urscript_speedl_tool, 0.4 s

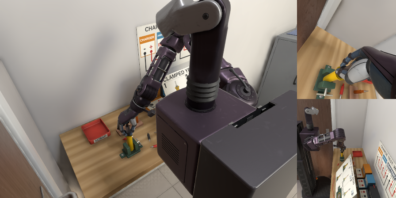R -117 574 577, -1 100 1, -97 -1 -25, 8, tips 26 31 102, 22 52 105, 1 52 105, -9 36 47, -18 35 42. Base. Camera 697, -3 58 82, 100 6 0

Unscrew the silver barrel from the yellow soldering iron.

speedl(in_tool([0.001, 0.001, -0.003, -0.01, 0.01, -1.94]), a=5)
rq_move(255)
set_thumb([-0.003, -0.012, 0.018])
set_index([0.000, 0.006, 0.004])
set_middle([0.000, 0.008, 0.008])
set_ring([0.000, 0.000, 0.000])
set_little([0.000, 0.000, 0.000])
set_base([0.000, 0.000, 0.000])
